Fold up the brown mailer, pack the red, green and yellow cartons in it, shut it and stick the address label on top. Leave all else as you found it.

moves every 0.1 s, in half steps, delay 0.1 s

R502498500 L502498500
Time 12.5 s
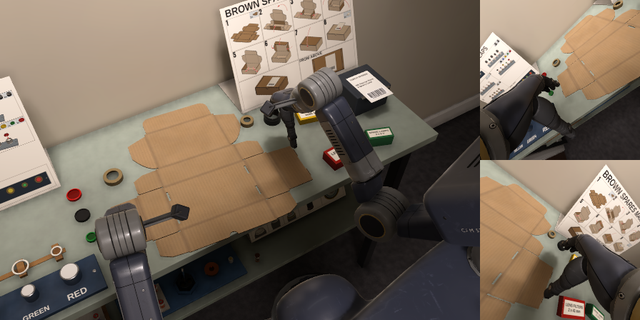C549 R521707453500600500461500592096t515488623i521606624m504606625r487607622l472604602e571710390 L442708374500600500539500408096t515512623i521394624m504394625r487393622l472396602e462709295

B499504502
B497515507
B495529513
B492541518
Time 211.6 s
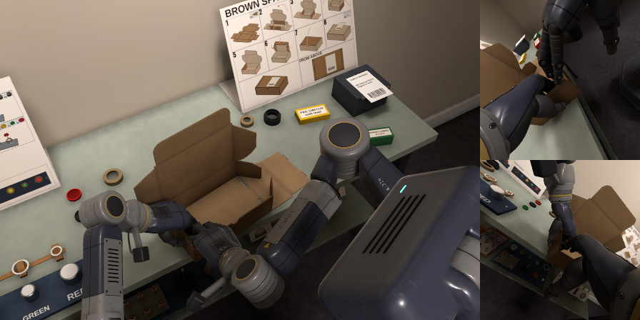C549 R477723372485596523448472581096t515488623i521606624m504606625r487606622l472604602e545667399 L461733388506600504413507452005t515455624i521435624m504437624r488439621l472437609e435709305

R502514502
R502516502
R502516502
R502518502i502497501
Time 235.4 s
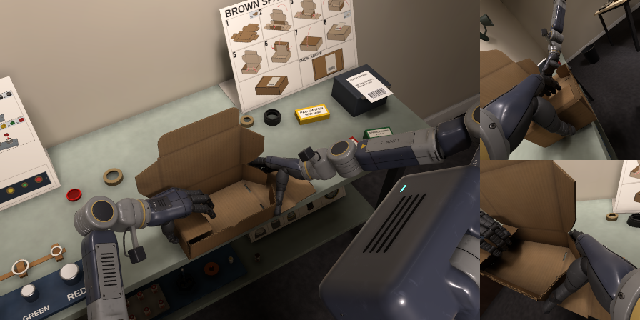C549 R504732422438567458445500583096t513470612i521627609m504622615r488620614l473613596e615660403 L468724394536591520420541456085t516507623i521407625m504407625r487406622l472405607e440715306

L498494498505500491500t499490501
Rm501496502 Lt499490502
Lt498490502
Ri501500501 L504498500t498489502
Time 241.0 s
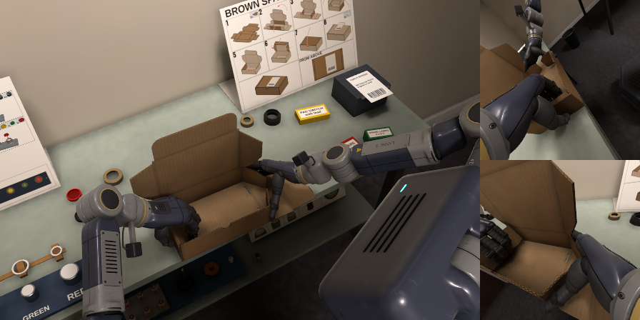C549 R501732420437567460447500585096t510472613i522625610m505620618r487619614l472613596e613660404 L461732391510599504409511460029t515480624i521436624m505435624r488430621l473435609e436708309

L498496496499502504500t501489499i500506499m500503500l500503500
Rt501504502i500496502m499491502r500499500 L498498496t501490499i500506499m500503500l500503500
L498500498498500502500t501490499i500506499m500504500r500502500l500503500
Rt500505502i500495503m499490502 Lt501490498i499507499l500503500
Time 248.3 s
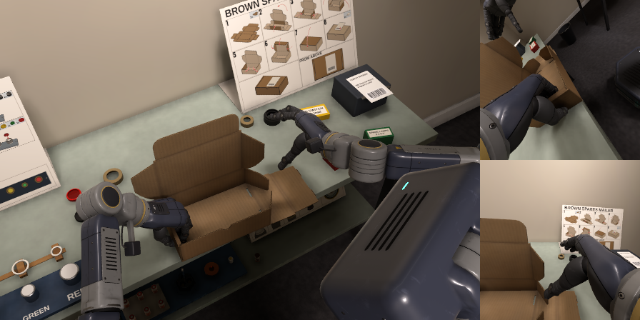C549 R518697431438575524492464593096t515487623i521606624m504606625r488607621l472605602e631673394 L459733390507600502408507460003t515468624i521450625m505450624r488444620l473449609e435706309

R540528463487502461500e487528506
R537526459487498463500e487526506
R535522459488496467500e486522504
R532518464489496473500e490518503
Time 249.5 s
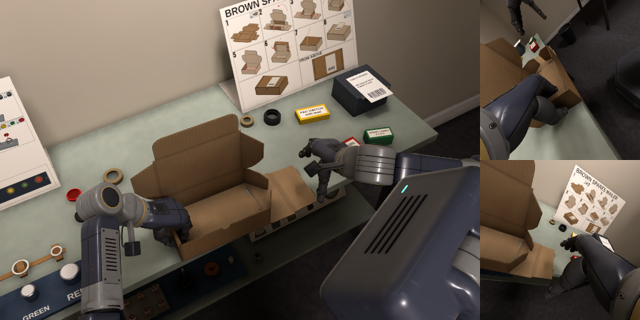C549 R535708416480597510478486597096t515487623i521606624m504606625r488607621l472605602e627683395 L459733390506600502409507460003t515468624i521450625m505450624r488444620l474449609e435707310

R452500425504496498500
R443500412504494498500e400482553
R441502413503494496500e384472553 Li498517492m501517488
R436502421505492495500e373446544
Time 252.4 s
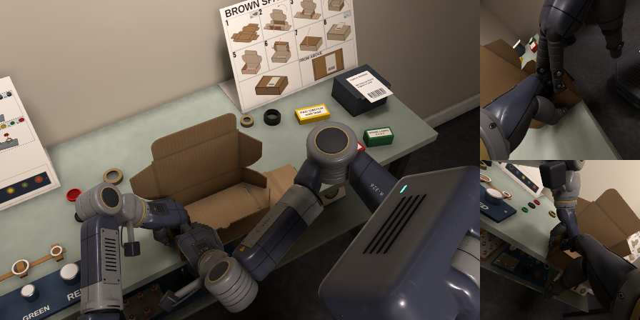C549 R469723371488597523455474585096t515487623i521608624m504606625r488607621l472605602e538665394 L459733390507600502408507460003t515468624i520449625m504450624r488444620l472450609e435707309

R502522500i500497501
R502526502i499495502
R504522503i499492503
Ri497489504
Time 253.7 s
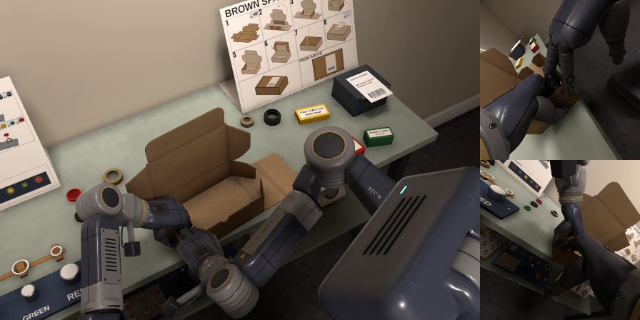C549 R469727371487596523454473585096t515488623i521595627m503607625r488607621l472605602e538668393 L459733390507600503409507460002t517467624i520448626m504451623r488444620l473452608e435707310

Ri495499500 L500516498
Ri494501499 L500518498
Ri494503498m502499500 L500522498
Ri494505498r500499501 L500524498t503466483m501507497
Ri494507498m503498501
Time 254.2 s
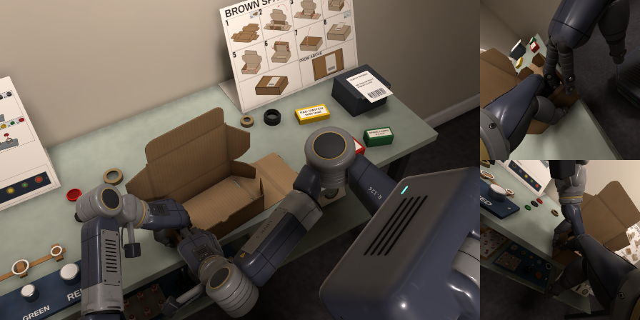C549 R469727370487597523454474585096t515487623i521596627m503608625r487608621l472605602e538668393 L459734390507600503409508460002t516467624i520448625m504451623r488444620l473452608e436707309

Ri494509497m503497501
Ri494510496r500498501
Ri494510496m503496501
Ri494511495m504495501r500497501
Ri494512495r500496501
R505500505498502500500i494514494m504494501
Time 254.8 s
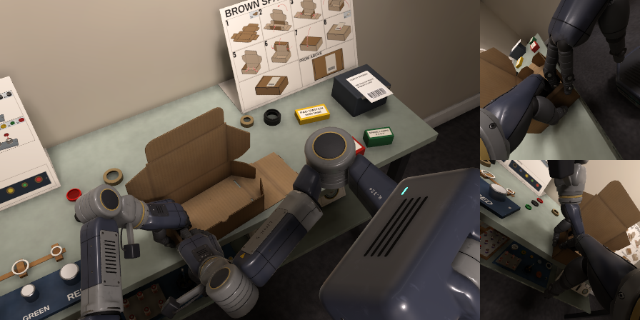C549 R469727370488597523454474585096t515487623i521599626m503609625r487609621l472605602e538668394 L459734390507600504409508460002t517465623i520446626m504449624r488444620l473452608e436707309

R503498506491498495500i494515494r500496501
R503496506485492490500i493515493r500496501
R503500506480490488500i493513493m505494501r500496501e525494519
R501504508478492489500
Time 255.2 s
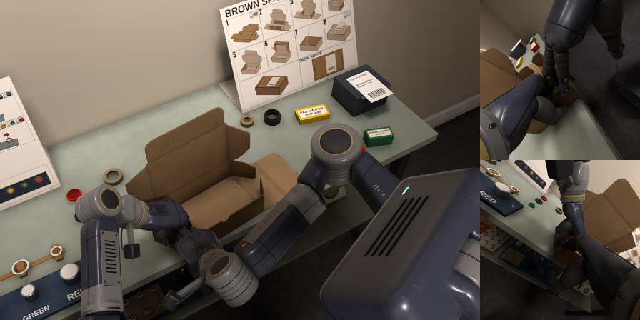C549 R470727370491598515449483584096t515487623i521607624m502608625r487607622l472605602e541667395 L459734390507600504409507460002t517465623i520447626m504449624r488444620l473452608e436707309

R499510508481494490500m506494501
R499516506485496490500i494507496m506494502r500499500
R499518504489498491500i494505497m507495502r500502499
R500516502491498493500i494503498
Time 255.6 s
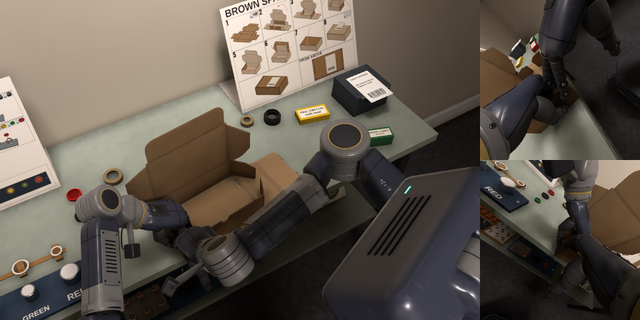C549 R470727371497600504445495583096t515488623i521611622m501605625r487604622l472605602e545668398 L459734390507600503409507460002t517465623i520447626m504449624r488444620l473452608e436707309

Ri494502498m508497501
Ri494500499r500501500
Ri494499500m509497501r500501500
Ri494498500
Ri494497500m510498501
Ri494496500
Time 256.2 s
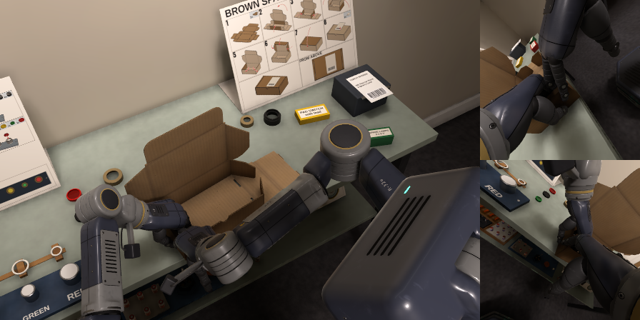C549 R470728371497600504445496583096t515488623i521611622m502605626r487607622l472605602e545668398 L459734390507600503409507460002t517465623i520447626m504449624r488444620l473452608e436707309

Ri494496501m511498500 Lt502476491i500517493m501507497
R500510500i494495501 L502514500500500500500t500491497i500506498m500502499
Ri494496502 L502508498t499501500i498499500m500499500r500499500l500499500
Ri493495502m510499500 L503504494t498501500i496498500m500498500r500498500l500498500
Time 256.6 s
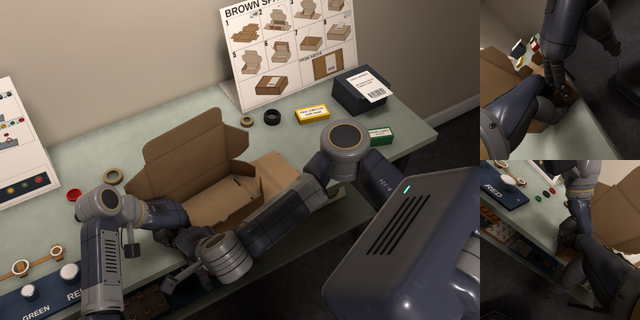C549 R470728371497600503445496583096t515488623i522609623m503605626r487607622l472605602e545668398 L458734391506600504409507459003t519466623i525446626m504449624r488444620l473452608e436707309

L501500496t499503500i499497500m500497500r500496500l500496500
Ri492494502m510500500 L502498498t500503500i499496500m500496500r500495500l499495500
Rm510501500 Lt499512501i499484499m500487500r500487501l499480501
Ri491494502r501502499 L502496500t499518501i500475498m500478501r500480502l498478502
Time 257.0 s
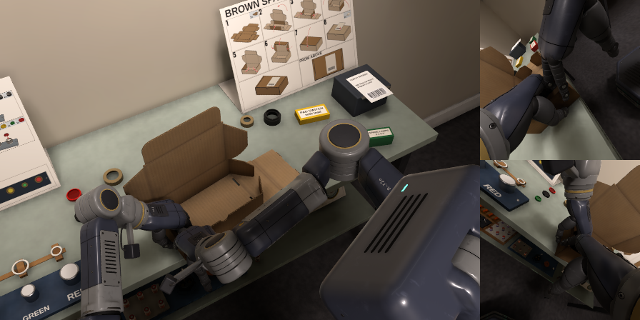C549 R469728371497600503445496583096t515487623i523608623m504604626r487605622l472605602e545668398 L458734390507600503409507460011t517470623i520442626m504445624r488439620l473447608e436707309

Ri491493502m511502500r501503499 L502496502t498513501i501476497m500482501r500484502l500478501
Rr501503499 L500496502t499506500i502482496m500488500r500493501l500487500
Ri491493502r500501500 L500496500i502490498l501493499
Rm511503499r500499500 L500496500i501495499m500498500
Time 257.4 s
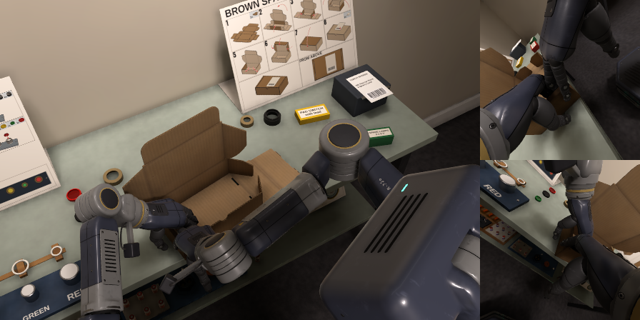C549 R469728371498600503445496583096t515487623i523607624m504604626r488608621l472605602e545668398 L458733390507600503409508460048t515484624i520417623m504425625r488422622l472423610e436707309

Ri490492502 Li501500501
Li500503501
Rm511504498 Li500505502
Li500506502
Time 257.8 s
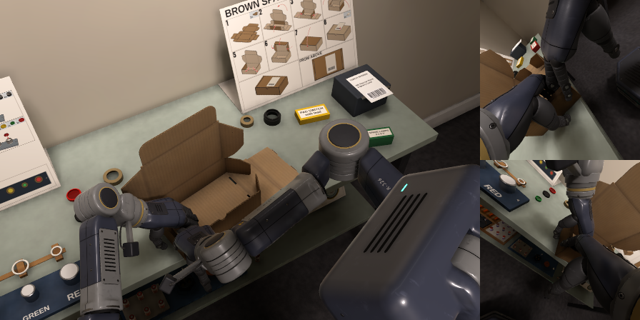C549 R469728371498600503445496583096t515487623i522606624m504605626r488607621l472605602e545668398 L458733390507600503409507460051t515484624i521414623m504423625r488422622l473420609e435707309

Ri490492501 Li500506502
Rm512504499 L500498500i500506501
Ri489492501m512505499l500499501 L498484500i500505501
L496468500
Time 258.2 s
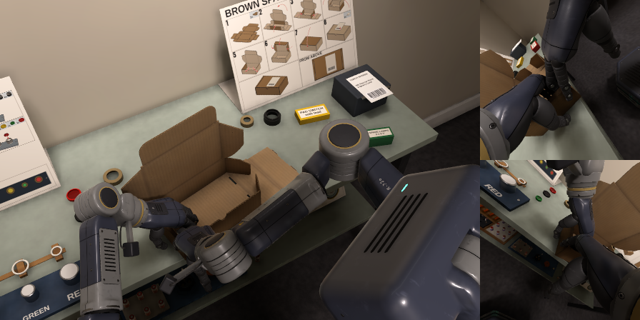C549 R469728371498600503445496583096t515487623i522605624m504605625r488607621l472606601e545668398 L458732390507600503409507460047t515484624i521422625m504423625r488422622l473420609e435706310

L494458503502496498500i500501500
Rl500498501 L492454503501492496500
Ri489494501 L484450500503484494500i500499500
Ri488494501 L475450497507478489500
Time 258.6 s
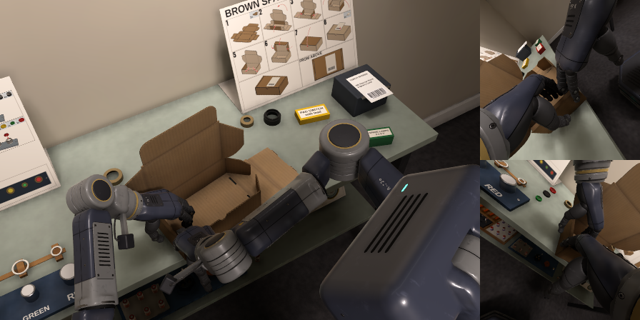C549 R469728371498600503444496583096t515487623i522605624m504606625r488607621l472605602e545668398 L456723391509600505411510456046t515484624i521424625m504423625r488422622l473420609e433703310

L464466484512478486500
Rm512505499l499499501 L454486472514480486500e494526448
L449496466516480486500e499532442
Ri488495500 L451498466517482488500
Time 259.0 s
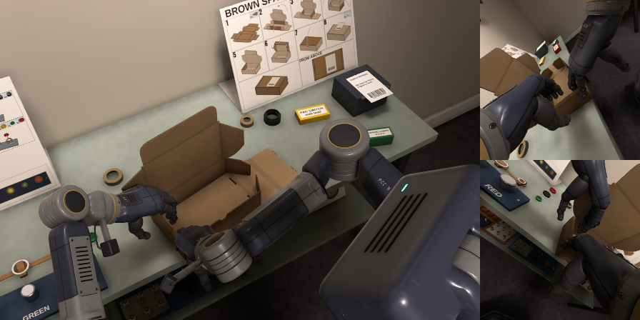C549 R469728371498600503444496583096t515487623i522605625m504606626r488607621l472605602e545668398 L448717387517597516421523443046t515484624i521423626m504423625r488422622l473420609e432708299

Rm513505498 L471498479511490493500
Ri488495500 L493500493504496498500
hold
Ri487496499
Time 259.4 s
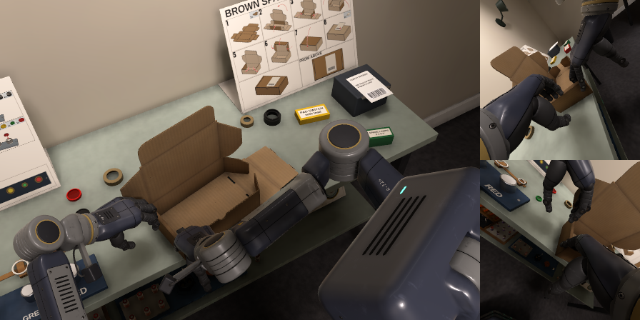C549 R469728371498600503444496583096t515487623i522604625m504606625r488607621l472605602e545668398 L442716384520595524427531439046t515484624i521423626m504423625r488422622l473420609e434711295

Rl500497502
Ri487497499
hold
L502500502
Ri486498499
hold
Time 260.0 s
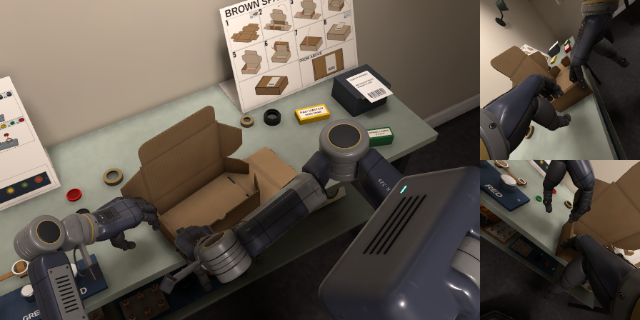C549 R469728371498600503444496583096t515487623i522604625m504606625r488607621l472605602e545668398 L442717384520595524427531439046t515484624i521423626m504423625r488422622l473420609e434711295

Rm514506498
hold
Ri486497499l500496502 Lt504497501i500496500m500499500
Rm514504499 Lt528484499i501478498m500487502r499495501l499499500
Lt548462487i503459490m500461500r498483500l497492499
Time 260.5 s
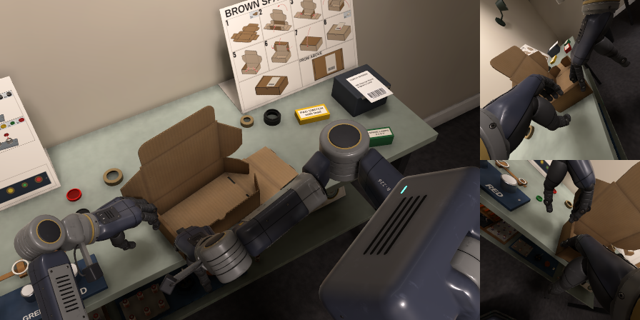C549 R469728371498600503444496583096t515487623i522605624m504607625r488607621l472605602e545668398 L442717384520595524427531439047t518483625i521420626m504422625r488422622l473420609e434711295

Ri485498499 Lt548443469i505446476m500440488r496452491l492476492
Rl500497502 Lt521434456i504458475m500442477r496448483l491469486
Lt494446461m501464478r497458480l491470481
Rl500496503 Lt485469478i501490491m501485487r498478483
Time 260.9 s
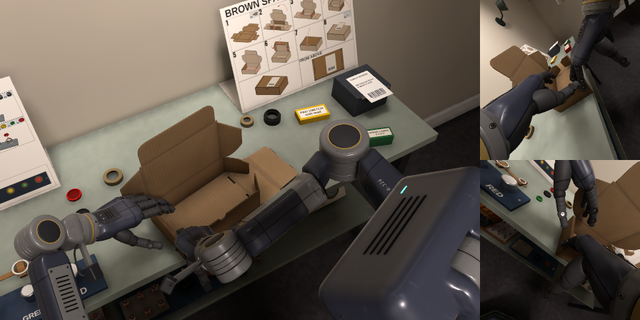C549 R469728371498600503444496583096t515487623i522606624m503608625r488607621l472606601e545668398 L442716384520595524427531439043t572417589i526363603m504356611r484371611l464393599e434711295

Rm514502499l500494503 Lt492490492m500495494r499489490
Lt493496499m500498497l499495494
Rm515502499l500494503 L500510500
Rm515502498l500496502 L498532498502502500500t497499500
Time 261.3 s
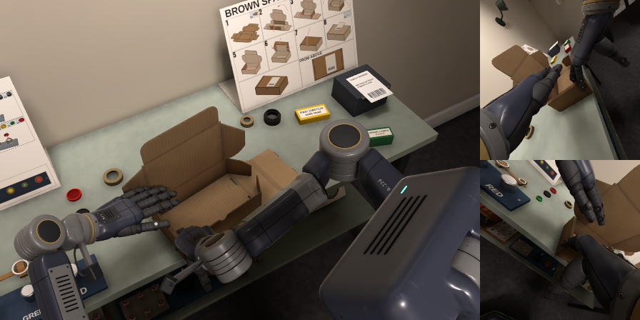C549 R469728371498600503444496583096t515488623i522606624m503607625r488607621l472604602e545668398 L442717384520595524427531439030t558397574i527356597m504347602r482355598l460379587e434711295

L496548499t498500500
Rm515502498 L496552499502500500500
Ri484498498l499497501 L496548499502500500500
Rl499498501 L496542499502502500500
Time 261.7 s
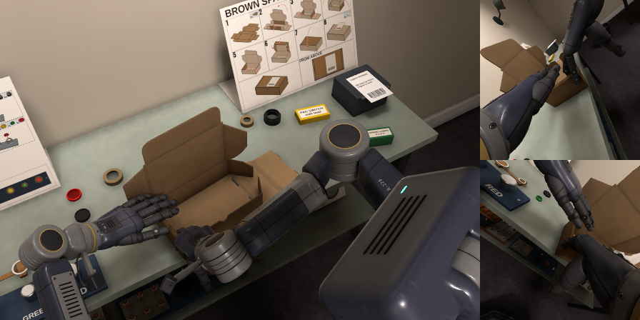C549 R469728371498600503444496583096t515487623i522605624m503607625r488607621l472604603e545668398 L441727384521595525426532440030t555396574i527356597m504347602r482355598l460377585e437716294

Rm515502499 L498534498
L500524500t500499500
Rl499498501 L502518500
Rl499499501 L502518500e501504494
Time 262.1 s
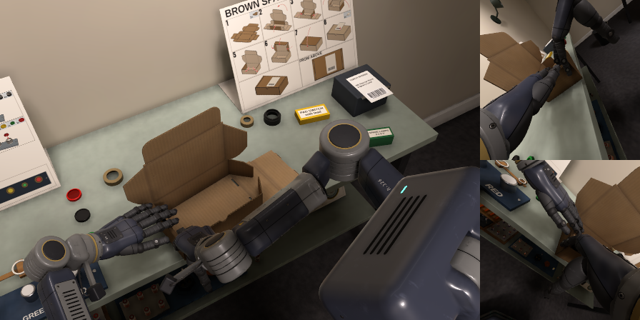C549 R469728371498600503444496583096t515487623i522606624m503607625r488607621l472604602e545668398 L440734384521594526426533441030t556396574i527356597m504347602r482355598l460377585e439718293

Rm515501499e500498500 L502514500i500499499e499502494
Rl499498501 Lt501501500
Lr500501500
Ri484495499 Lt500501500i501503503
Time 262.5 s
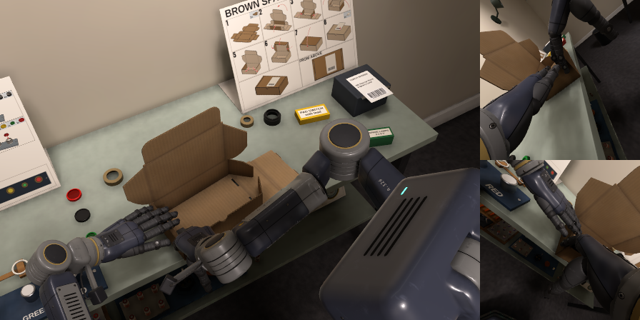C549 R469728371498600503444496583096t515487623i522606624m503608625r488607621l472605602e545667398 L441736384522594527426534442031t555396574i526353592m504347602r482354597l460377585e439719293

Ri484494499m516499499 Li501503504
Ri484493499 L502506500i501503504r500501501
Ri484492500 L502512500t499499500i501505505r500499500
Ri484491501m516499500 L502516498i501505505
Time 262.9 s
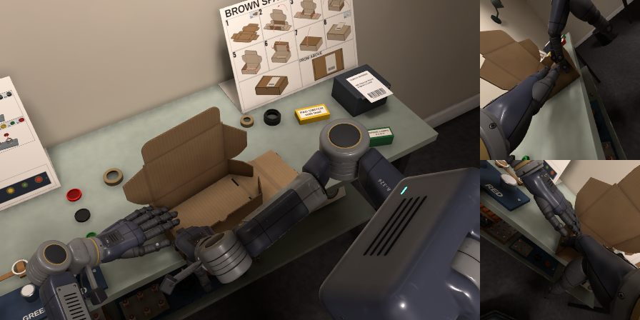C549 R469728371498600503444496583096t515487623i522605624m504607625r488607621l472605602e545667398 L441736384522594527426534442032t555397574i527352592m504346601r482355597l460377585e439719293

Ri484489501 L500520498i501505506r500501501
Ri484488501m516499500 L500522500t501500500i501505505m500501502r501503504
Rm516499499 L502524500497500504500t501500500i501506507r501504505
Ri484488501l499497501 L502524498
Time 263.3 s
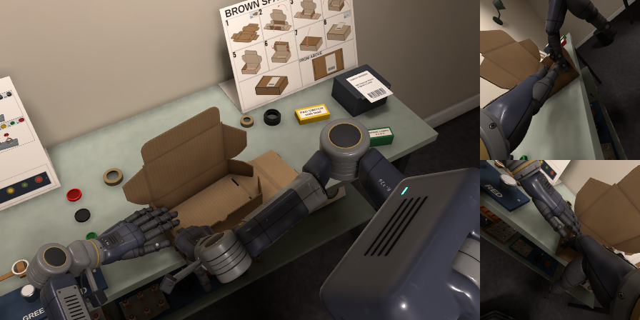C549 R469728371498600503445496583096t515487623i522604625m504606626r488607621l472604602e545667398 L441737384523593528427536442033t555396574i527353591m504343598r482352593l460377585e440720292

Ri484487501 Li501508509r500504505
Rl500499501 Lt501500500i501508510r501505506
Ri484486501l500501499 Lm500505506r501506507
Rl500499500 Li501509511m500506507r501506507
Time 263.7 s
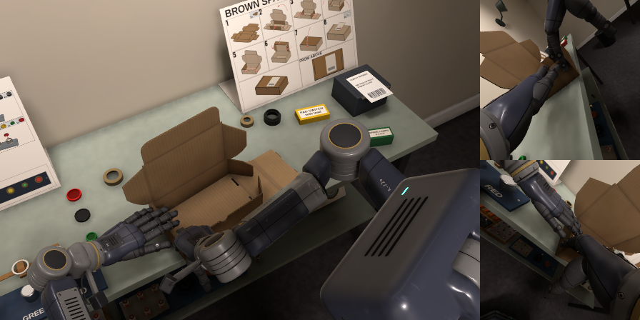C549 R469728371498600503444496583096t515487623i522604625m504606625r488607621l471603603e545667398 L441738384524592530427537442033t557396574i527353591m504343597r482352594l460377585e441720292

Lm500506508r501507508
Rl500499500 Lt499500500i501510512m501507509r501507508
Rl500502498 L500524496489500509500r501507508
L498528496487500512500i502510512m501509510r501507508
